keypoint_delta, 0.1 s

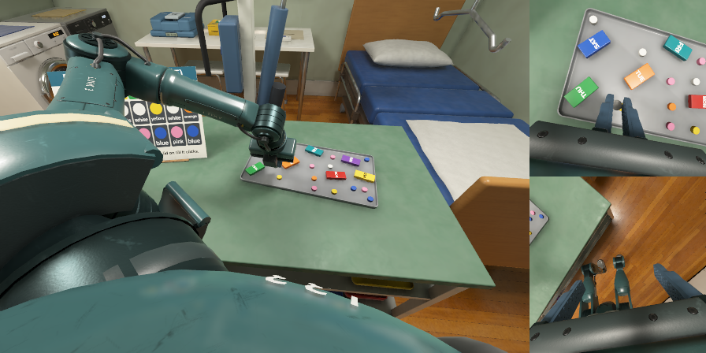R 372 153 38, 0 100 0, 71 0 -71, 110. L 31 437 466, 11 90 41, 97 -1 -24, 15. Base. Head 45 47. Camera 499, 0 73 68, 100 0 0

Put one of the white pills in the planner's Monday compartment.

R500500500 L450500497492500504501500499 B500500500
